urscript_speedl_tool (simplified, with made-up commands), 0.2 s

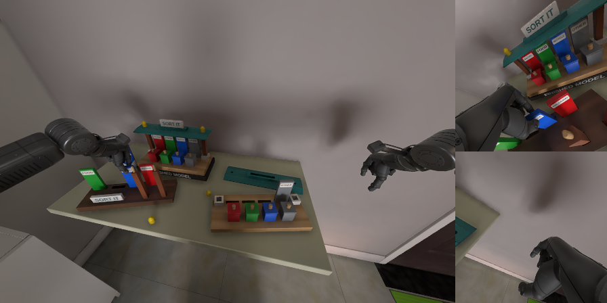R 477 379 366, 0 100 0, 33 0 94, 37, tips 15 11 124, 15 83 126, 6 43 74, -10 40 66, -21 39 59. L -377 379 428, 0 100 0, 12 0 -99, 2, tips 15 -33 125, 16 -56 126, 6 -44 74, -10 -40 66, -21 -39 59. Base. Camera 500, 0 58 81, 100 0 0

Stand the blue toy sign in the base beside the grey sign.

right: speedl(in_tool([0.000, 0.000, 0.000, 0.00, 0.00, 0.00]), a=5)
right: rq_move(157)
right: set_thumb([0.000, 0.000, 0.000])
right: set_index([0.000, 0.000, 0.000])
right: set_middle([0.000, 0.000, 0.000])
right: set_ring([0.000, 0.000, 0.000])
right: set_little([0.000, 0.000, 0.000])
left: speedl(in_tool([0.000, 0.000, 0.000, 0.00, 0.00, 0.00]), a=5)
left: rq_move(255)
left: set_thumb([0.000, -0.011, -0.010])
left: set_index([0.002, 0.008, -0.010])
left: set_middle([0.000, 0.000, -0.006])
left: set_ring([0.000, 0.000, 0.000])
left: set_little([0.000, 0.000, 0.000])
set_base([0.000, 0.000, 0.00])
